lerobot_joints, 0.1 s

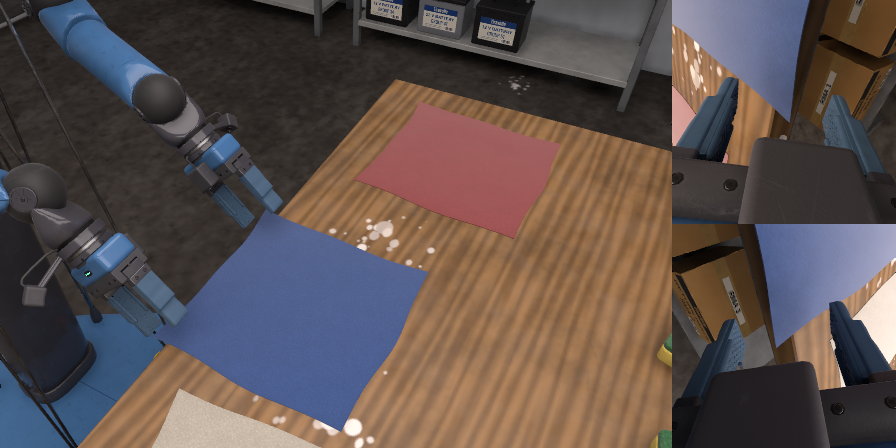R joints -34 -19 107 -30 -51 -46, 429 -88 16, 71 0 -71, 71 1 71, 72. L joints -19 -24 110 -19 -44 -62, 427 152 16, 71 0 -71, -71 -1 -71, 72. Torso joints 816. Camera 863 -419 667, -33 64 -69, 89 46 0
{"right_j1.pos": -33.6, "right_j2.pos": -19.5, "right_j3.pos": 106.9, "right_j4.pos": -29.7, "right_j5.pos": -51.5, "right_j6.pos": -45.9, "right_grip.pos": 77, "left_j1.pos": -18.7, "left_j2.pos": -24.0, "left_j3.pos": 109.9, "left_j4.pos": -19.1, "left_j5.pos": -44.3, "left_j6.pos": -62.2, "left_grip.pos": 77, "t1.pos": 816.2}

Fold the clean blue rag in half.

{"right_j1.pos": -31.8, "right_j2.pos": -17.3, "right_j3.pos": 102.3, "right_j4.pos": -29.5, "right_j5.pos": -48.6, "right_j6.pos": -46.3, "right_grip.pos": 77, "left_j1.pos": -17.7, "left_j2.pos": -21.5, "left_j3.pos": 105.5, "left_j4.pos": -18.9, "left_j5.pos": -42.1, "left_j6.pos": -62.7, "left_grip.pos": 77, "t1.pos": 816.2}
